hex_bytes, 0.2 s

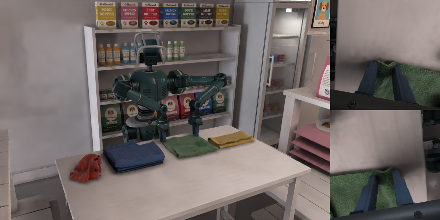R -6 807 1747, 5 99 -10, -45 11 89, 26. L 217 808 1846, 6 99 -11, 45 -13 -89, 25. Base. Camera 1723, 0 33 95, 100 -1 0

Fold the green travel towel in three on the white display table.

7FE7EF806800800800D0280C814806800800800CEF800800800
